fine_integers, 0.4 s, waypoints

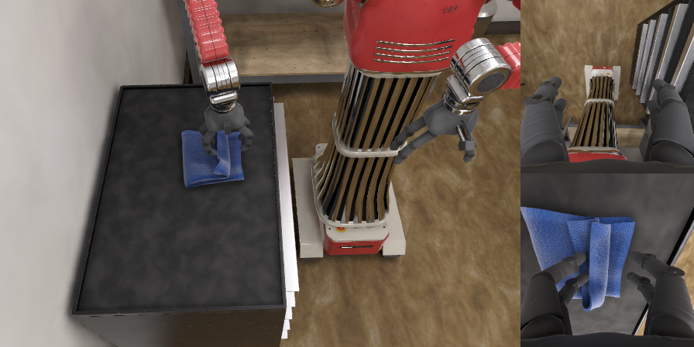R 322 -506 47, 0 0 -100, -16 99 0, 61, tips 18 -38 146, 18 39 146, -18 39 146, -18 -38 146. L 468 -57 191, 0 0 -100, 0 -100 0, 126, tips 18 74 147, 18 -74 147, -18 -74 147, -18 74 147. Camera 983 -438 908, -55 1 -84, 3 100 0
32190,-50598,4652,2583,-31264,35,6057,1837,-3803,14629,1842,3853,14633,-1842,3850,14631,-1842,-3799,14641,46772,-5693,19135,-31404,7,19,12610,1842,7400,14657,1842,-7403,14656,-1842,-7403,14656,-1842,7407,14654

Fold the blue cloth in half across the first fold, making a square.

31870,-47786,6300,2597,-31266,9,6033,1837,-3777,14626,1842,3817,14629,-1842,3881,14656,-1842,-3842,14655,46780,-5682,19135,-31408,7,7,12610,1842,7400,14658,1842,-7402,14656,-1842,-7403,14656,-1842,7407,14654
